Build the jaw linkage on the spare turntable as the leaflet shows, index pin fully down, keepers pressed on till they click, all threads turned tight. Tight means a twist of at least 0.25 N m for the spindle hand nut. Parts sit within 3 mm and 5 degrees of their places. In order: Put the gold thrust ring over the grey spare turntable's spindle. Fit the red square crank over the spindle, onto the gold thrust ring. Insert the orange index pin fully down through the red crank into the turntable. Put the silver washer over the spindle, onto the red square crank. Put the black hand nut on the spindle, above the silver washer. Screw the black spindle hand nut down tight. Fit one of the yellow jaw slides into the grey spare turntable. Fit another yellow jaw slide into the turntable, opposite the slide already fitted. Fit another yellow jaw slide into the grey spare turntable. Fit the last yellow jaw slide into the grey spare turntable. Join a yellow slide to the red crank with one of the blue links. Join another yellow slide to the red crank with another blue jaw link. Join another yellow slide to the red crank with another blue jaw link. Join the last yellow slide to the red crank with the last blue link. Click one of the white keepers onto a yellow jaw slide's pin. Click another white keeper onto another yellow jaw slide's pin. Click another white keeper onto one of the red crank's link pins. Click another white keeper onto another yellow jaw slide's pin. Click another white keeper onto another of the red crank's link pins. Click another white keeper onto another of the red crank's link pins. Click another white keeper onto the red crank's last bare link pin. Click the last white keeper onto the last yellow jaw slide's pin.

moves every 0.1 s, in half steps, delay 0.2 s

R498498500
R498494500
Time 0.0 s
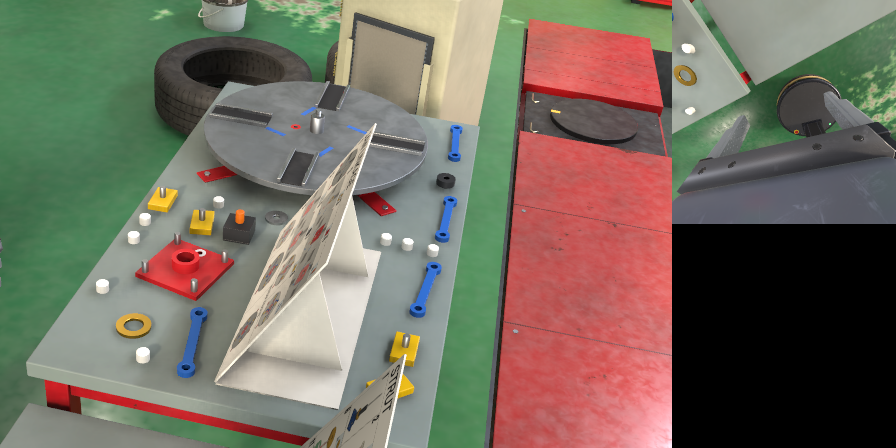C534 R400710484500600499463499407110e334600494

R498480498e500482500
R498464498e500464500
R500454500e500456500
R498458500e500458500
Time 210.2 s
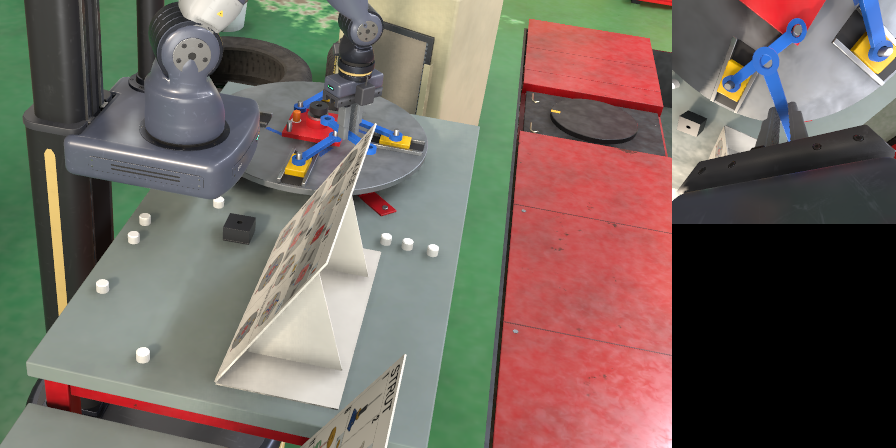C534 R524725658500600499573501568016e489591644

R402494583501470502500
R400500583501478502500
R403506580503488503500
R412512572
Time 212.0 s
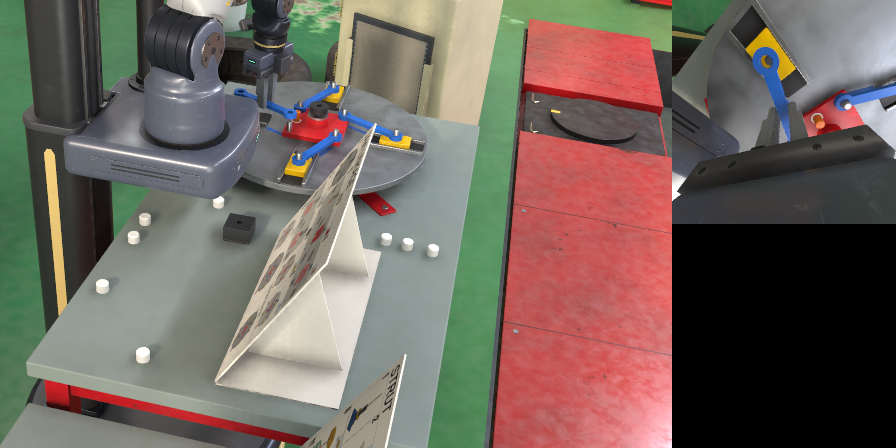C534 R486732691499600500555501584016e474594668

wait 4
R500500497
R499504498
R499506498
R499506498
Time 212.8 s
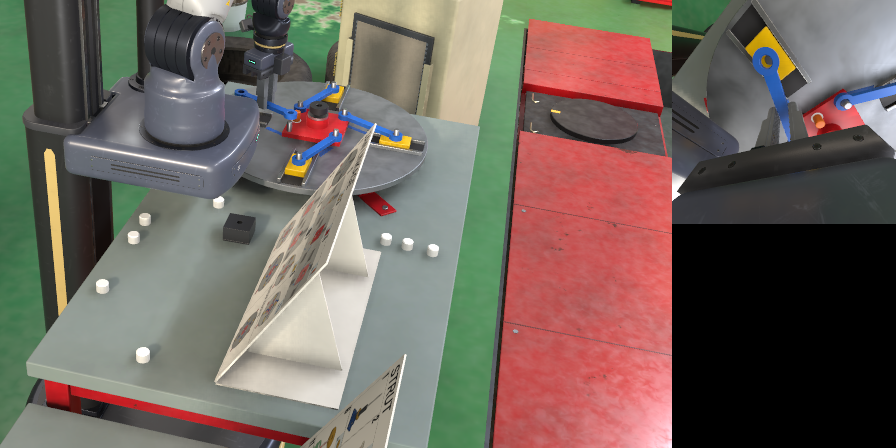C534 R486733691499600500555501584016e474594669

R500506497
R500506497
R500506497
R499504498
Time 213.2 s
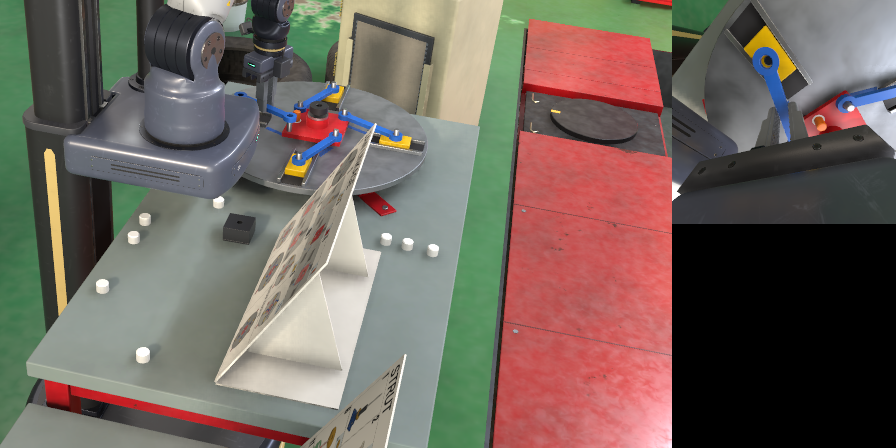C534 R486734691499600500555501584016e475595670

R499504498
R499504498
R500506497
R500508497
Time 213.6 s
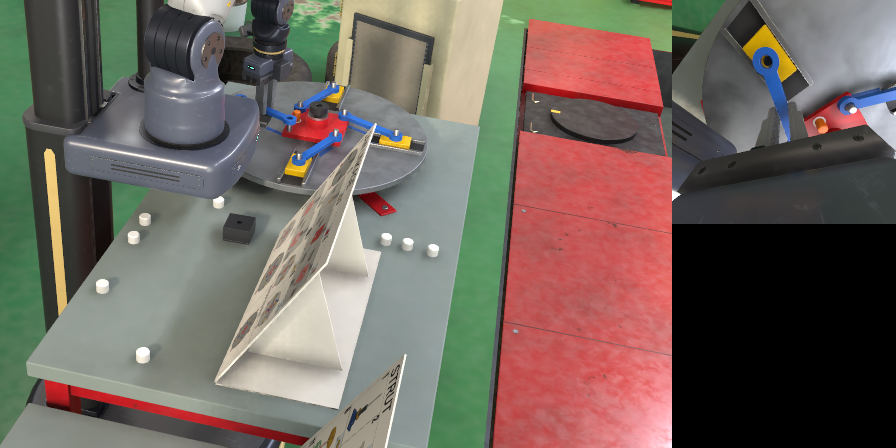C534 R486736691499600500555501584016e476596672

R500510497
R499510498
R500510497
R500510497
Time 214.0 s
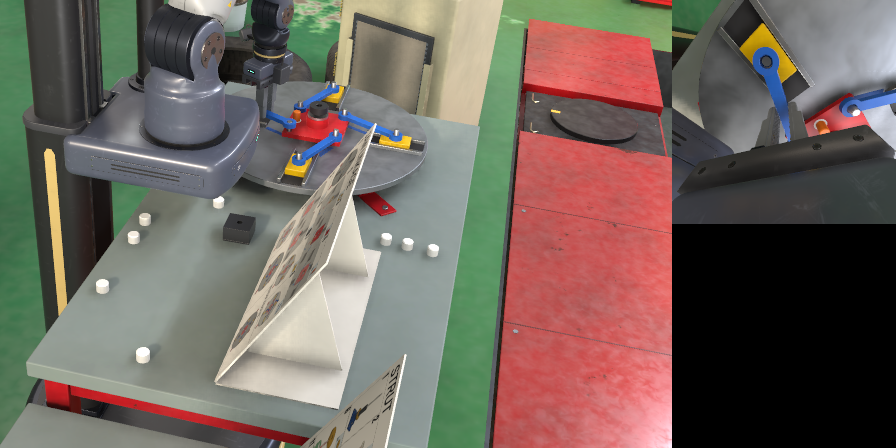C534 R486738691499600500555501583016e477598674

R500508497
R500506497
R500504497
R500502497
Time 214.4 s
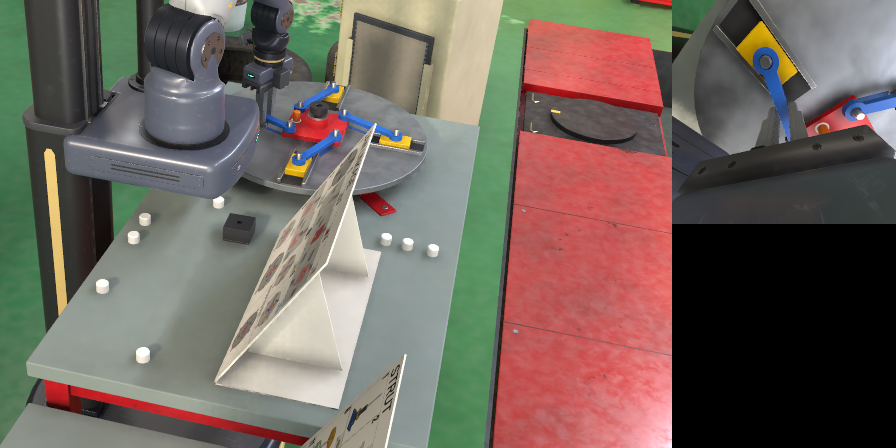C534 R486740691499600500555501583016e478599676

R499502498500500500510
hold
hold
hold
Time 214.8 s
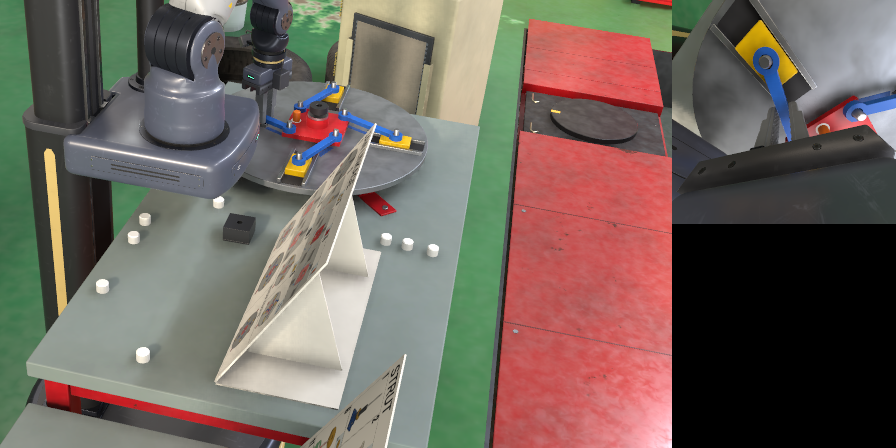C534 R486741691499600500555501583026e478600677

hold
hold
R500488497
R500474497500500500509
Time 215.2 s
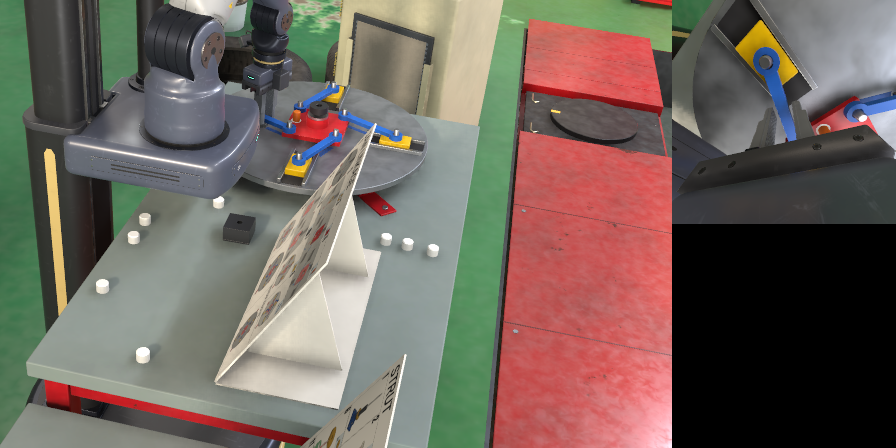C534 R486741691499600500555501583026e478600677

R500450497
R499428496
R503404485
R507390471
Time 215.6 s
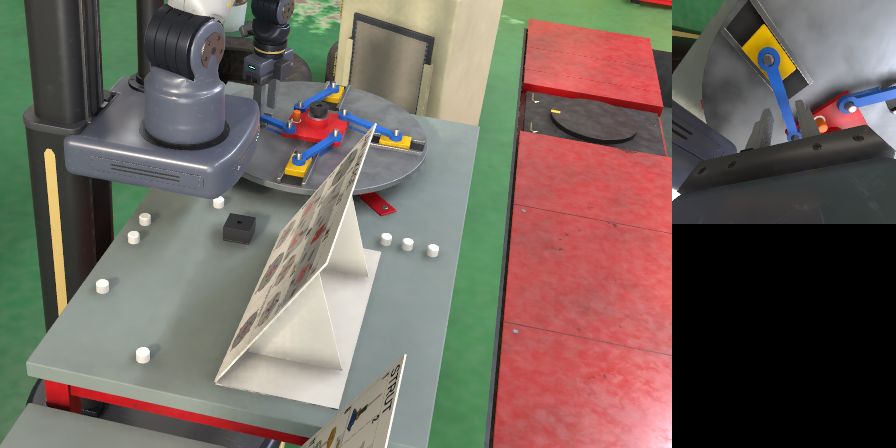C534 R486731691499600500555501583035e473593667

R516392450
R524408428
R532434406500502500500
R536460390500506500500
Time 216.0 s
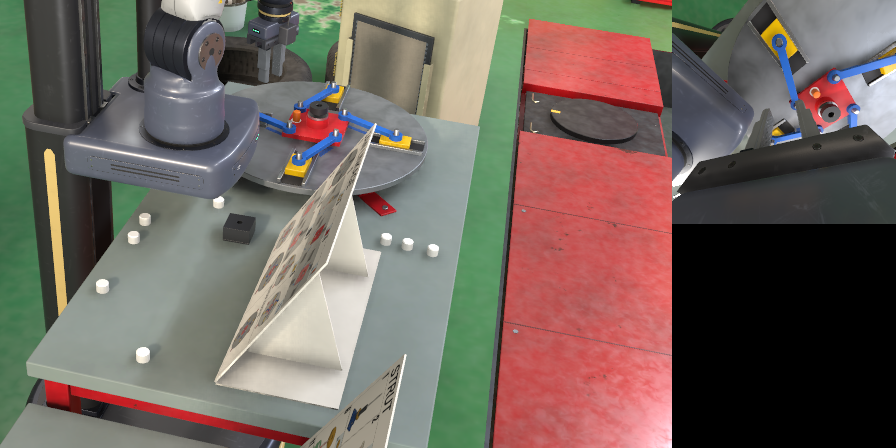C534 R489709681499600500555500583035e460583640

R539482380497520500500
R539498377497536500500
R535508375499546498500
R529514372499552498500
